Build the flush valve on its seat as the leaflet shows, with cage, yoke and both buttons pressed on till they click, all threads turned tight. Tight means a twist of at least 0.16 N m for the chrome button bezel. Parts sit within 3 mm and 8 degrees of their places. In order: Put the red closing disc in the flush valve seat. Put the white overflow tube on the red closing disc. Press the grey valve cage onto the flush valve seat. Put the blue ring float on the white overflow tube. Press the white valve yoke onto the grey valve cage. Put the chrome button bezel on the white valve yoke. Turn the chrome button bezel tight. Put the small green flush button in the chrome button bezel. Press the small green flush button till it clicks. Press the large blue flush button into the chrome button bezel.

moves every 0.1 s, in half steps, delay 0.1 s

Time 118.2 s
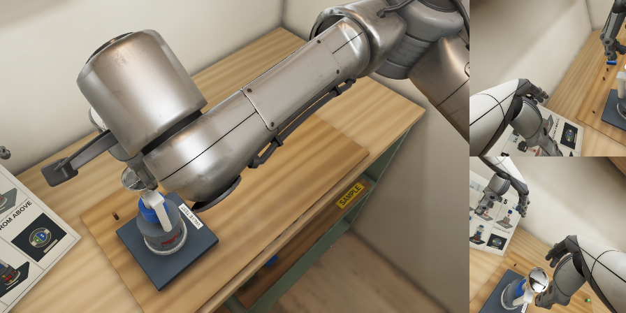C554 R464600314500600500441500581066t511505635i523599637m506576629r489543571e556563339 L412604307500600500519500402104t509510633i525388635m506387635r489387631e405589202

Rm501487470
Rm501496487
Rm500499493
Rm500500495
R507496505t501505501i500497501
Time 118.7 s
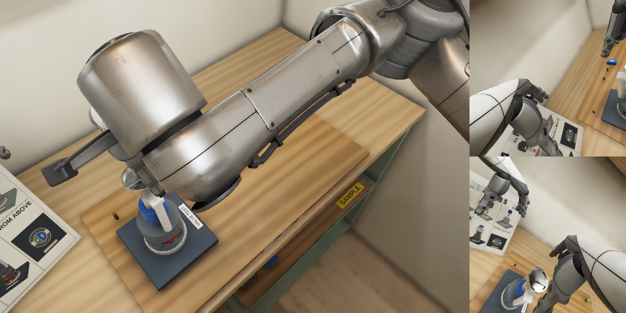C554 R464600314500600500441500581073t509490633i517612634m507546582r489543571e556563339 L412604307500600500519500402104t509510633i525388635m506387635r489387631e405589202

R514494514500502500500t501509501i499493501
R525500534500506500500t502511501i500491501
R540516557500512500500t502510500i500490500
R552528574500516500500t502509500i500490500
R556536582500520500500t502509500i500490500
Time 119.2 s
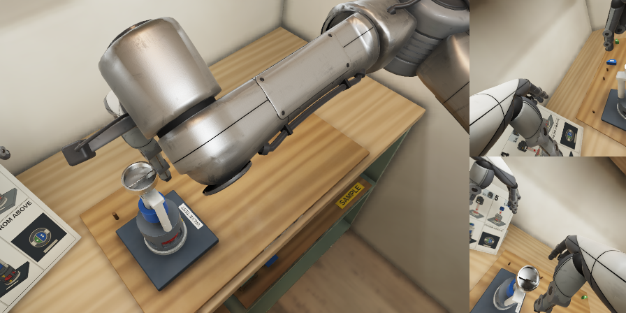C554 R469601321500600500445500583056t511502634i517602636m506547580r489543571e562564342 L412604307500600500519500402104t509510633i525388635m506387635r489387631e405589202

R556538582500522500500t502510500i500490500e557524525
R554540581500524500500t500501500i500499500
R554542581500526500500t500507500i500492500m500500498r500500498
R556542582500526500500t500499500i500498500m500501500r500500501
R556544582501528498500t501502500i500496500r500500501
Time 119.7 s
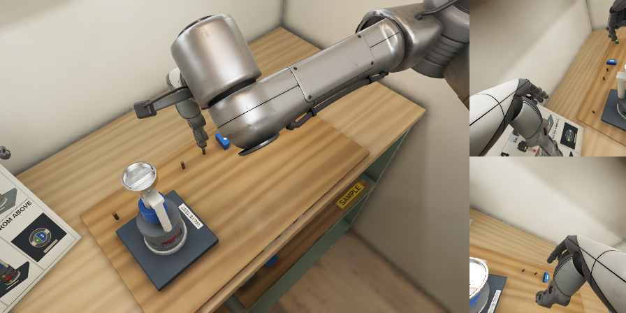C554 R483611344500600499463500593041t512511634i516591636m506547580r489543571e578572349 L412603307500600500519500402104t509510633i525388635m506387635r489387631e405589202

R554544581503528499500t500498500i500499500m500500501r500500501
R554544581502528501500t500507499i500491499m500499499r500500498e538522508
R555544580502528501500t500498500i500500499m500499500r500500499
R555544580500528500500t500501500i500502500
R555544580500530500500r500500501
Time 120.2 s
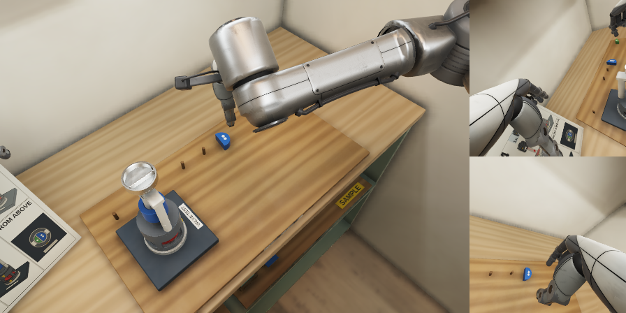C554 R499625368500600500491500600034t513515634i517584635m506547580r489543570e592580352 L412603307500600500519500402104t509510633i525388635m506387635r489387631e405589202

R554548581502530501500
R554548581503528499500e525522503
R555546580503526499500
R553546579502526501500
R551548578502524501500
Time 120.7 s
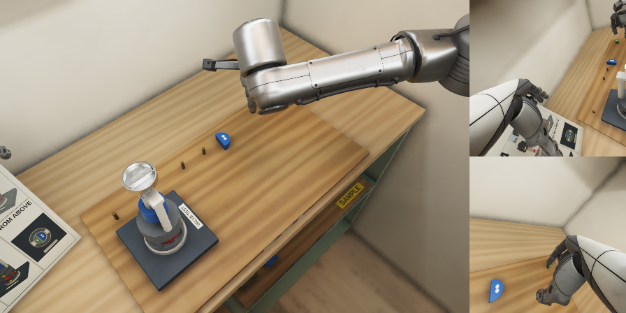C554 R513638390500600500517500599036t513515634i516587636m506547580r489543571e598587352 L412604307500600500519500402104t509510633i525388635m506387635r489387631e405590202

R553550579502522501500
R551550574502520501500
R548550570502518501500e498522499
R538544556502514501500e494522498
R524532533502508501500e492518499
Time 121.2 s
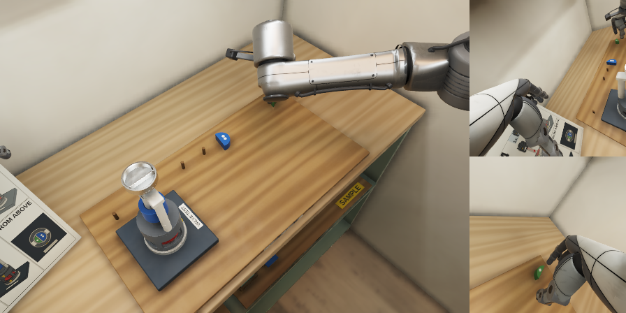C554 R526652411500600499536501593036t513515634i516587636m506547580r489543571e600594352 L412604307500600500519500402104t509510633i525388635m506387635r489387631e405589202

R510520513e492514499
R503508503
R502500501
hold
hold
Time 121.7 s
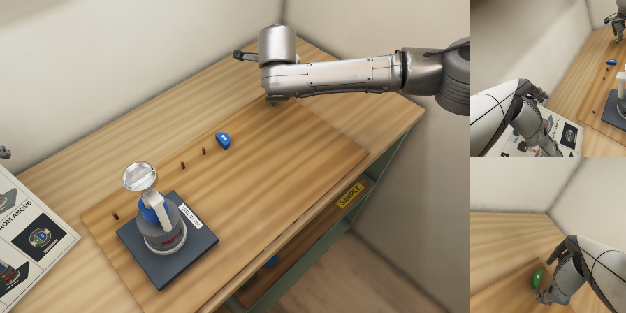C554 R528656414500600500538500593036t513515634i516587636m506547580r489543571e600595352 L412603307500600500519500402104t509510633i525388635m506387635r489387631e404589202

hold
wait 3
R501510498500502500500
R501522498t501502500i500498500
R503528499t501505500i500495500
R501524498t502508500i500492500
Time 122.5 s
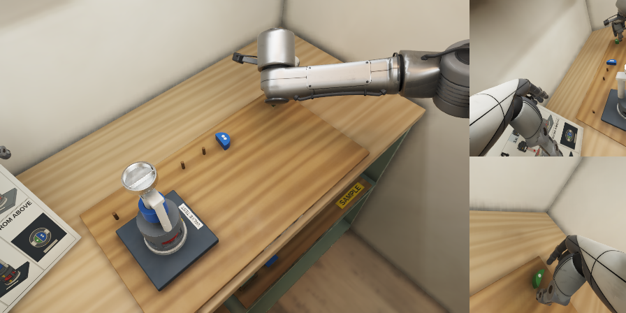C554 R528659414500600500539500592035t513515634i517586636m506547580r489543571e600597352 L412603307500600500519500402104t509510633i525388635m506387635r489387631e405589202

R501514496t502510500i500490500
Rt502509500i500495500
Rt500498500i500499500
Rt499501499i500494499r500500499
Rt500505498i501489498m500500497r500500497
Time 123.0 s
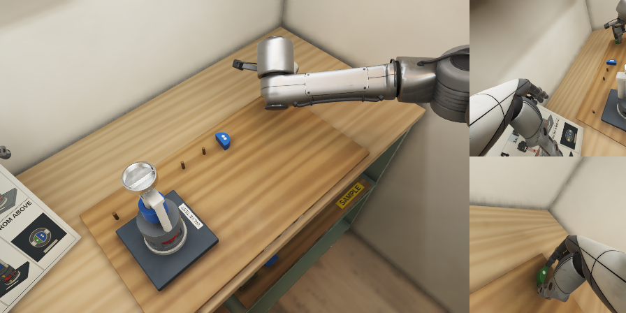C554 R528662414500600500539500592024t514522634i517579636m507547580r489543571e599599352 L412603307500600500519500402104t509510633i525388635m506387635r489387631e405589202

Rt501511498i501488498
R501496498t501511498i501490498m500500496r500500497
R498482493500496500500t501513498i501489498m500500497r500500497
R494466483500488500500t501513498m500500497r500500497
R479450460500476500500t501512498m500500497r500500497
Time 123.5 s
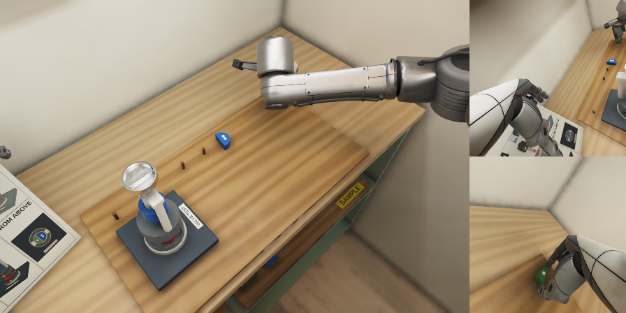C554 R528661414500600500538500593022t514523634i517576635m507547576r489543567e600598352 L412604307500600500519500402104t509510633i525388635m506387635r489387631e405589202

R466440439500464500500t501512498m500500497r500501497e514466503
R456432427500452500500t500511498m500500497r500501497e523460501
R452432419499444502500t500511498m500500497r500501497e521462502
R453436417498438499500t500511498m500500497e519464501
R453434417498436499500t500511498m500501498r500501498
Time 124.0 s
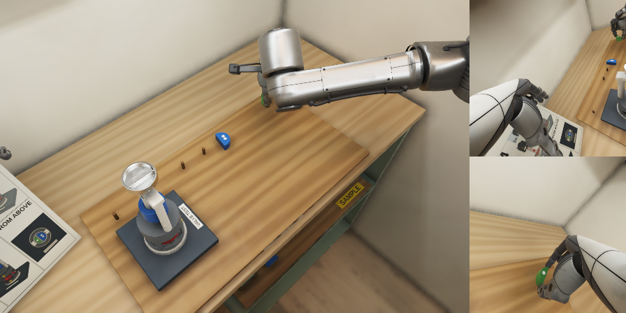C554 R518646398500600501502499600022t514523634i516576636m507547571r489545562e606589352 L412604307500600500519500402104t509510633i525388635m506387635r489387631e405590202

R453438417497432501500t500511498m500501498
R451438416497428501500t500511498m500501499r500502499
R450438414497426501500t500511498m500501499
R450440414497426501500t500511498e494464498
R450440414497424501500t500511498
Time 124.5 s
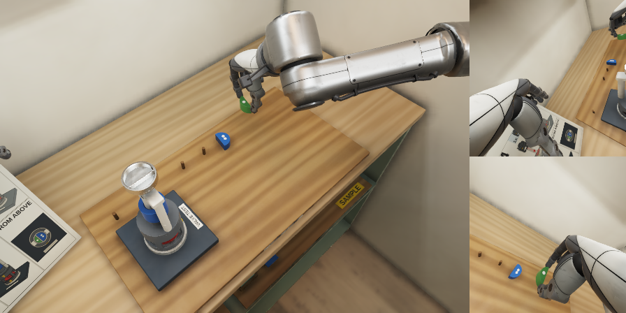C554 R505630376500600501442500582023t514523634i516576636m507548568r489547560e610581352 L412603307500600500519500402104t509510633i525388635m506387635r489387631e405589202

R451442416497424501500t500511498
R451442416497424501500t500511498
R450442414497424501500t500511498
R449442411497426501500t500511498
R449444411497428501500t500511498
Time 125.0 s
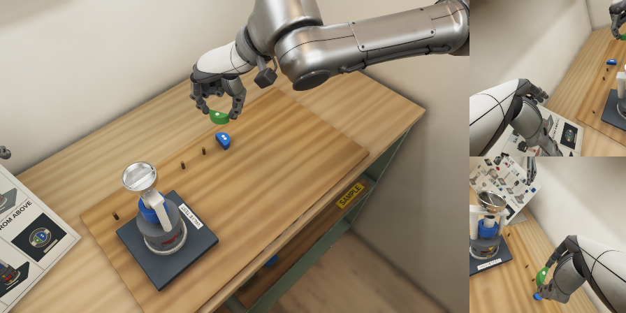C554 R490613351501600501402501518023t514523634i516576636m507548568r489547560e601570351 L412603307500600500519500402104t509510633i525388635m506387635r489387631e405589202

R447446410499430502500t500511498
R448450409499432502500t500511498i501488497
R448454409498436499500t500511498
R448458409498442499500t500511498
R449470411498450499500t500512498e406494476
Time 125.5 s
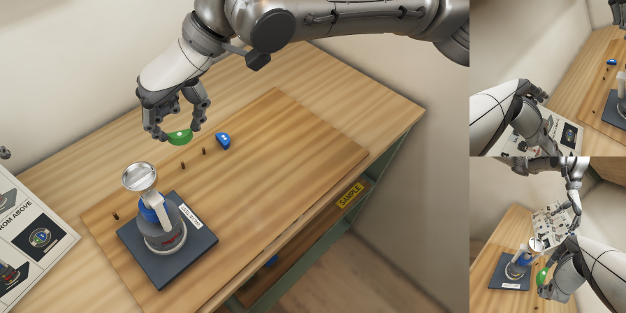C554 R476602330500600501407500462023t514523634i516576635m507548568r489547560e585567349 L412604307500600500519500402104t509510633i525388635m506387635r489387631e405589202

R454484420498458499500t500512498e418498474
R471504443499470502500t500512498
R486518471499484502500t500512498
R499516491498492499500t500512498
R503506497t500512498
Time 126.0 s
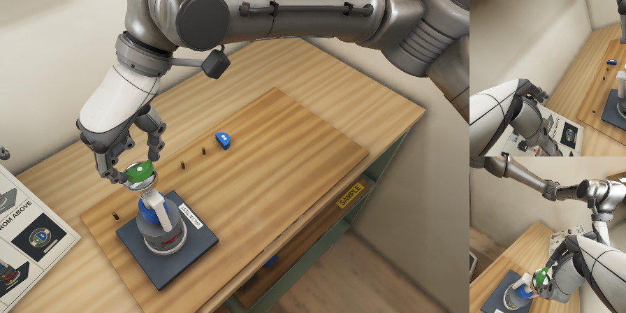C554 R465600312500600500426500433023t514523634i516576635m507548568r489547560e566568344 L412604307500600500519500402104t509510633i525388635m506387635r489387631e405589202

R503500497499500502500t500512498
Rt500512498
Rt500512498
Rt499512498
Rt499512498
Rt499512498
Rt499512498i502489498
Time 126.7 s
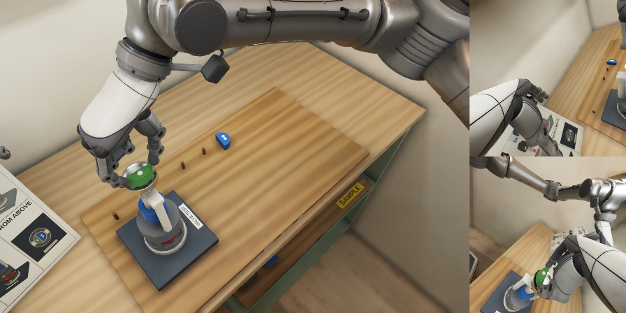C554 R465601312500600500426500433023t514523634i516576635m507548568r489547560e567569345 L412604307500600500519500402104t509510633i525388635m506387635r489387631e405589202

Rt499512498
R503500499t499511498
R503504499500494500500t499510498i501490498
R504506500500490500500t499509498
R504510500t499509498
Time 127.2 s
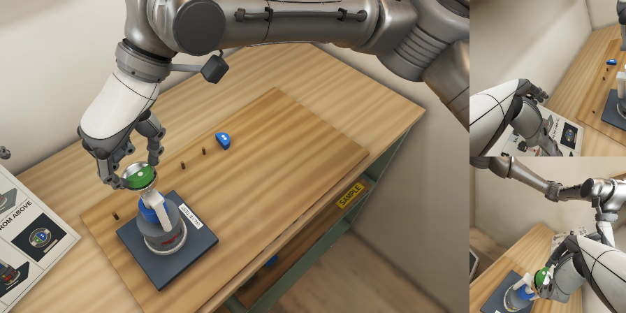C554 R465602312500600500428500430023t514523634i517576635m507548568r489547560e566569345 L412603307500600500519500402104t509510633i525388635m506387635r489387631e405589202

R504512500502498501500t499509498i501491498
Rt499509498
R503502499t499509499
Rt499509499
Rt499509499
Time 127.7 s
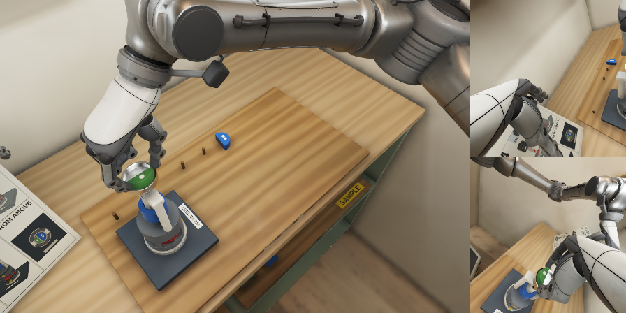C554 R465604312500600500429500429023t514523634i517576635m507548568r489547560e566571345 L412603307500600500519500402104t509510633i525388635m506387635r489387631e405589202

Rt499512498i501490498
R504502500t500518496i502484496
R504506500t500519496i502483496
R503508499t500520495i502482495
R503508497t500519495
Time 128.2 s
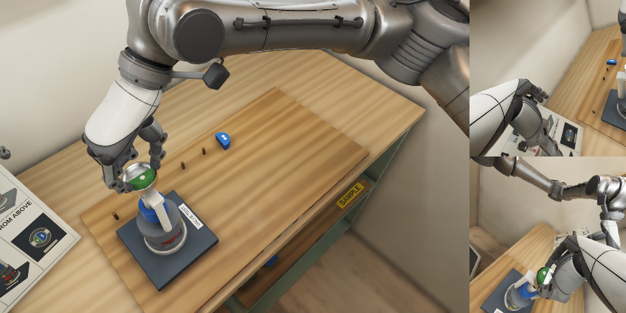C554 R466604312500600500429500429022t514523634i517575635m507548568r489547560e566571345 L412603307500600500519500402104t509510633i525388635m506387635r489387631e405589202

R503508499t500520495
Rt500519496
R503504499t500519496
R503500499t500519496
Rt500519496i502483496
Rt500520496
Rt500520496
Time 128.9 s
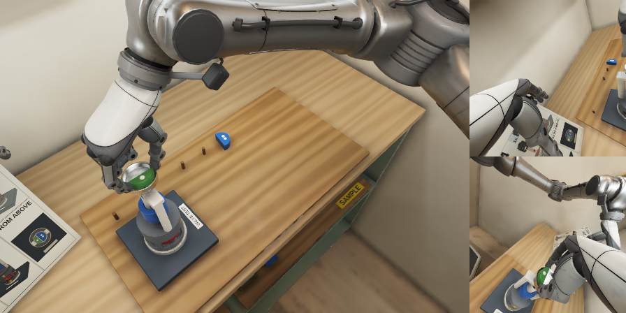C554 R465605312500600500430500429022t514523634i517575635m507548568r489547560e566572345 L412604307500600500519500402104t509510633i525388635m506387635r489387631e405589202

Rt500520496
Rt500515497i502487497
R503500499t500505499i501495499
Rt500499500i499500500
R505498498i500501500
Rt500499500i500501500
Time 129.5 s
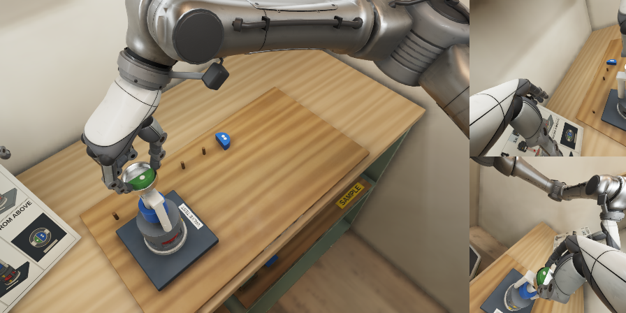C554 R465604312500600500429500429024t514522634i517576635m507548568r489547560e566572345 L412604307500600500519500402104t509510633i525388635m506387635r489387631e405589202

R503498499i500501500
Rt500498500i500503500
Rt499495500i499506500m500499504r500499503
Rm500499507r500497506
Rt500498500i500504500m500498508r500497507
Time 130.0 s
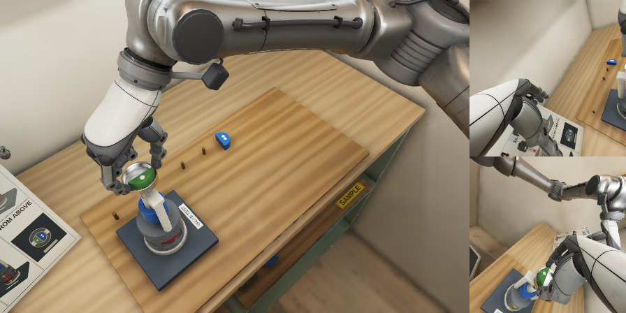C554 R465604312500600500429500429029t513519634i517580635m507548569r489547561e566572345 L412604307500600500519500402104t509510633i525388635m506387635r489387631e405589202

R504496500i500502500m500500507r500498507
R504484500t500501500m500500505
R503472497r500500503
R495476485m500500502r500500502
R489490474
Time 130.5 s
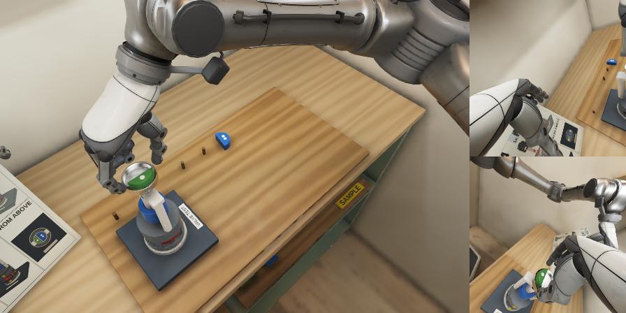C554 R465601312500600500429500429032t513517634i516584635m507547579r489543570e565569344 L412604307500600500519500402104t509510633i525388635m506387635r489387631e405589202

R484498470e477492489
R486502471
R492504482500500500500
R500508494
R503508499
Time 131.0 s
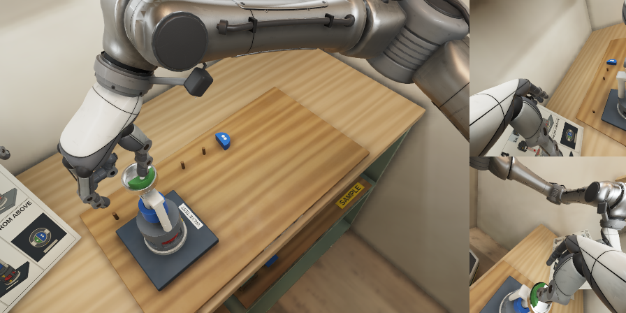C554 R461601305500600501429501429032t513517634i516584635m507547580r489543571e561568342 L411604307500600500519500402104t509510633i525388635m506387635r489387631e405589202

R503508499
R501510498
R501510498t500501500
R503510499
hold
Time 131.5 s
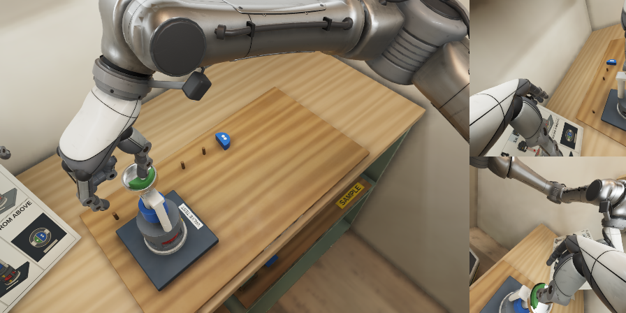C554 R461602305501600501429501429033t513516634i516584635m507547580r489543571e560568342 L412603307500600500519500402104t509510633i525388635m506387635r489387631e405589202

R504504501t501503500
R506500502
R506494502
R504490500t501503500
R505490498t500501500
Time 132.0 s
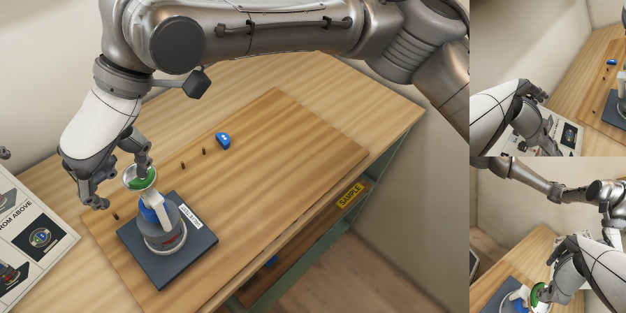C554 R461601306501600501430501429031t513518634i516584635m507547580r489543571e561568342 L411604307500600500519500402104t509510633i525388635m506387635r489387631e405589202

Rt500499500
hold
hold
R505482504500504500500t500498500i500502500
R508466512500510500500t499496500i500504500
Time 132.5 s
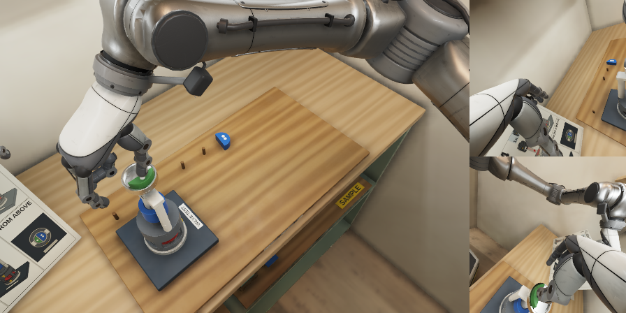C554 R462599306500600500429500430032t513517634i516584635m507547580r489543571e561567342 L411604307500600500519500402104t509510633i525388635m506387635r489387631e405589202

R515470532500516500500i500504500
R524486553500524500500
R534510573500534500500e556502522
R540530584500544500500e570506525
R539542586499550502500e572512524
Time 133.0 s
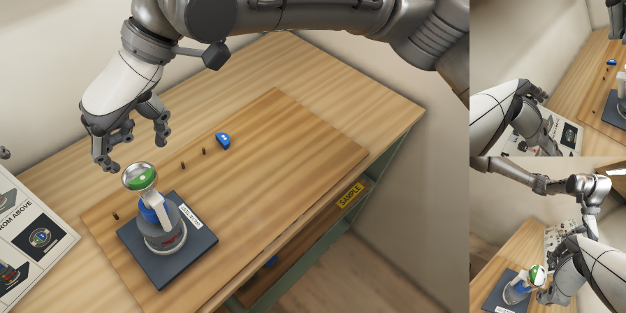C554 R467598319501600500415501448037t513514634i516588635m507547580r489543571e570565345 L412603307500600500519500402104t509510633i525388635m506387635r489387631e405589202

R536546583501552503500
R535552580502556501500
R536556579500558500500
R536558579500560500500
R535562576502560501500
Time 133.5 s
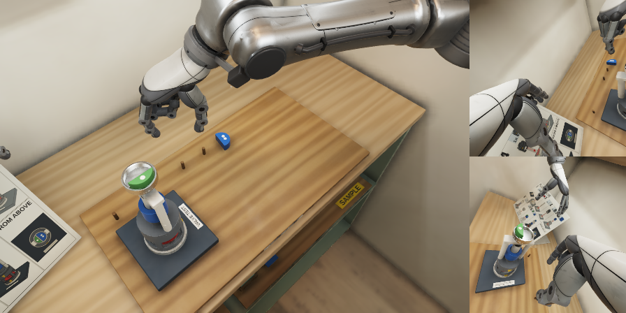C554 R476612341500600499400500497037t513514634i516588635m507547580r489543571e588569350 L412603307500600500519500402104t509510633i525388635m506387635r489387631e405589202

R533564573502560501500
R532566573502560501500
R532568573502558501500
R531572570503556499500
R530576566503554499500e501544503
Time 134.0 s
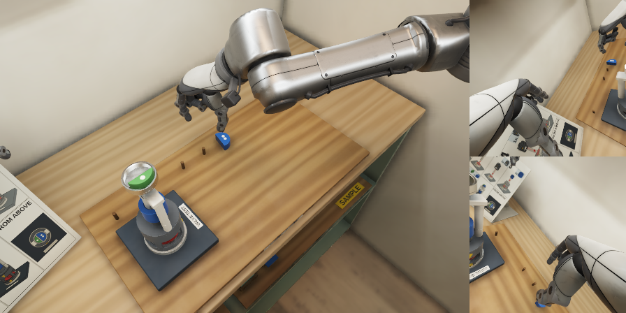C554 R486632364500600499416501554037t513514634i516588635m507547580r489543571e597581352 L412603307500600500519500402104t509510633i525388635m506387635r489387631e405589202

R527578562502550501500
R525580557502546501500
R520582547502540501500
R514568529503528499500
R508548512503516499500
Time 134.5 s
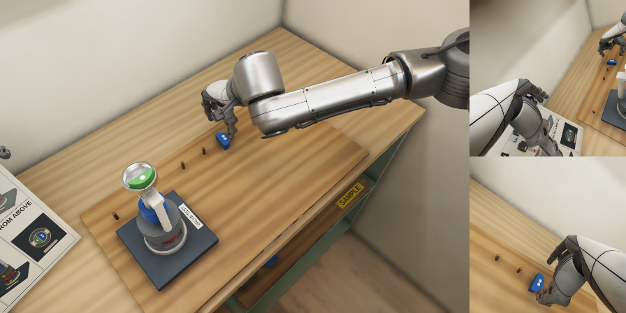C554 R491651377500600499441501581037t513514634i516588635m507547580r489543571e597591352 L412603307500600500519500402104t509510633i525388635m506387635r489387631e405590202

R503526503502508501500
R503512499500504500500
hold
hold
hold
hold
